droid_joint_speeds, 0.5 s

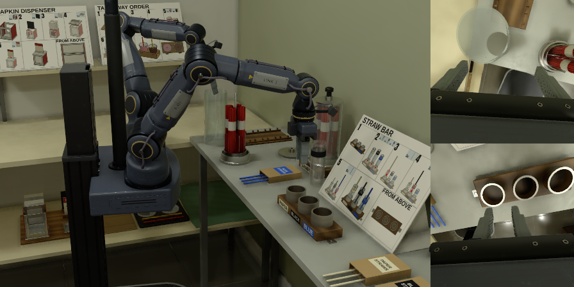R joints 18 29 12 73 -26 77 -4, 522 -358 180, 0 0 -100, 4 -100 0, 30. L joints -53 -18 -29 119 -44 80 49, 327 277 258, 25 20 -95, 31 -94 -12, 110. Torso joints 513. Base. Camera 14 -1926 799, 14 93 -33, 99 -15 0

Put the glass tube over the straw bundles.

[0.00, 0.00, 0.00, 0.00, 0.00, 0.00, 0.00, 0.73, 0.03, -0.10, -0.32, -0.15, -0.01, -0.14, -0.17, 0.00, 0.000, 0.000, 0.000, 0.000]
